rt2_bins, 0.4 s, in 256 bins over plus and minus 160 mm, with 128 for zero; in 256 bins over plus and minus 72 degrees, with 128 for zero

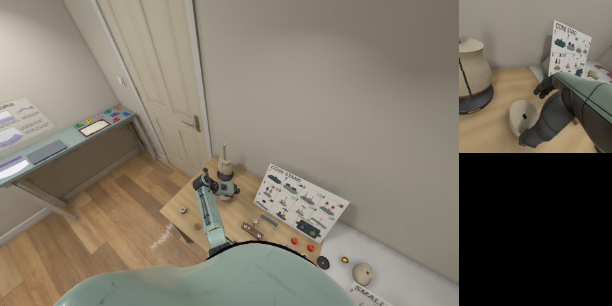R 520 285 98, 19 12 -97, 53 -85 -1, 97, tips 19 -2 149, 31 114 150, 8 114 150, -14 48 80. Base. Head 28 48. Camera 99 37 991, 59 32 -74, 47 -88 0

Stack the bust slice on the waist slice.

0 135 125 127 130 125 156 23 128 127 128 128 129 128 128 129 128 128 128 128 128 128 128 128 128
